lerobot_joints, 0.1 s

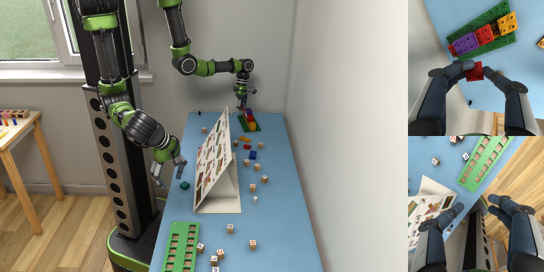R joints 39 -7 116 43 -110 95, 374 -365 1017, 1 0 -100, -50 -87 0, 43, tips 0 -31 145, 12 30 147, -12 30 147. L joints 50 2 82 15 -103 43, 322 508 860, -4 26 -96, 3 -96 -26, 19, tips 0 19 144, 12 -11 144, -12 -23 147. Torso joints 802. Base. Camera 841 -1066 1693, -37 77 -53, 91 42 -3
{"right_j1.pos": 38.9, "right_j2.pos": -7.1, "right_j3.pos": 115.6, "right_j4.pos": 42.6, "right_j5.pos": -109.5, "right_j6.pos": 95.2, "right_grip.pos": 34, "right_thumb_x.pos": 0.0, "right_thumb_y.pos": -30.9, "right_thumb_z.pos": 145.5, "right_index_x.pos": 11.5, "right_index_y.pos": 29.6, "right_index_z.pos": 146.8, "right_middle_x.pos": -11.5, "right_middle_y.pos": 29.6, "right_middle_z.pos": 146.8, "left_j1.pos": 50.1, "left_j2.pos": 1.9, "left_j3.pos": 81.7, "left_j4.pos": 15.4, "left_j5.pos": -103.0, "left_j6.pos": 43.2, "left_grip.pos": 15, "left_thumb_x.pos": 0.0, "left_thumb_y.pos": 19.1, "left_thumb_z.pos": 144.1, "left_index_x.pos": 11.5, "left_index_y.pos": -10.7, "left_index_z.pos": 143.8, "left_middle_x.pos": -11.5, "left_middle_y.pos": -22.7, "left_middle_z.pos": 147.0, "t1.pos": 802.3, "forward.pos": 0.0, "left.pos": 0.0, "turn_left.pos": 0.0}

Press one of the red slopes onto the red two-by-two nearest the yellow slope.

{"right_j1.pos": 38.9, "right_j2.pos": -7.0, "right_j3.pos": 115.6, "right_j4.pos": 42.6, "right_j5.pos": -109.5, "right_j6.pos": 95.2, "right_grip.pos": 35, "right_thumb_x.pos": 0.0, "right_thumb_y.pos": -31.1, "right_thumb_z.pos": 145.5, "right_index_x.pos": 11.5, "right_index_y.pos": 30.5, "right_index_z.pos": 147.0, "right_middle_x.pos": -11.5, "right_middle_y.pos": 30.5, "right_middle_z.pos": 147.0, "left_j1.pos": 52.7, "left_j2.pos": 0.7, "left_j3.pos": 84.0, "left_j4.pos": 22.9, "left_j5.pos": -93.7, "left_j6.pos": 62.9, "left_grip.pos": 3, "left_thumb_x.pos": 0.0, "left_thumb_y.pos": 10.7, "left_thumb_z.pos": 140.6, "left_index_x.pos": 11.5, "left_index_y.pos": -10.5, "left_index_z.pos": 143.8, "left_middle_x.pos": -11.5, "left_middle_y.pos": -6.9, "left_middle_z.pos": 142.0, "t1.pos": 802.3, "forward.pos": 0.0, "left.pos": 0.1, "turn_left.pos": 0.0}
